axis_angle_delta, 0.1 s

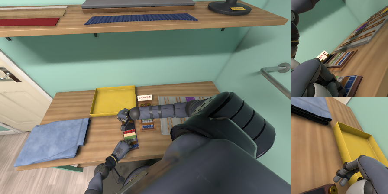R 476 -174 57, 4 1 -100, 96 28 4, 26, tips 15 26 124, 24 67 126, 6 68 125, -10 40 66, -22 39 60. L 315 -107 16, 12 -49 -87, -20 84 -50, 0, tips 21 -44 80, 17 -50 125, 6 -44 74, -10 -40 66, -22 -38 60. Base. Head -42 52. Camera 105 -50 796, 46 -41 -79, -67 -74 0

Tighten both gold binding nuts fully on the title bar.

right position: 0.0 0.0 -0.9; rotation: 0.90 0.44 0.01 0.4; thumb: 0.0 -0.1 0.0; index: 0.0 0.0 0.0; middle: 0.1 -0.1 0.0; little: 0.0 0.0 0.0
left position: 0.0 0.1 -0.3; rotation: 0.95 0.27 0.16 0.2; thumb: 0.0 0.0 0.0; index: -0.1 -0.5 0.1; middle: 0.0 0.0 0.0; ring: 0.0 0.1 0.1; little: 0.0 0.0 0.0
base: 0.0 0.0 0.0
